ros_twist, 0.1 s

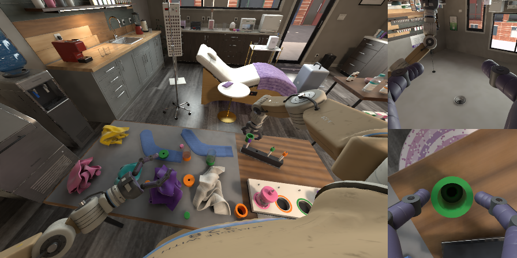R 454 -564 892, 16 -26 -95, -85 -52 0, 53, tips 0 -35 146, 0 35 147. L 350 5 1081, 36 -93 0, 93 36 0, 69, tips 0 43 146, 0 -42 147. Base. Head -22 46. Camera 79 -11 1513, 65 -27 -71, -38 -93 1

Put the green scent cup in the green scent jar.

right_twist: {linear: {x: 0.000, y: 0.000, z: 0.000}, angular: {x: 0.00, y: 0.00, z: 0.00}}
right_gripper: {position: 0.044}
right_thumb: {thumb_x: 0.000, thumb_y: 0.019, thumb_z: 0.000}
right_index: {index_x: 0.000, index_y: -0.018, index_z: 0.000}
left_twist: {linear: {x: 0.000, y: 0.000, z: 0.000}, angular: {x: 0.00, y: 0.00, z: 0.00}}
left_gripper: {position: 0.069}
left_thumb: {thumb_x: 0.000, thumb_y: 0.000, thumb_z: 0.000}
left_index: {index_x: 0.000, index_y: 0.000, index_z: 0.000}
cmd_vel: {linear: {x: 0.000, y: 0.000}, angular: {z: 0.00}}
head: {pan: 0.00, tilt: 0.00}
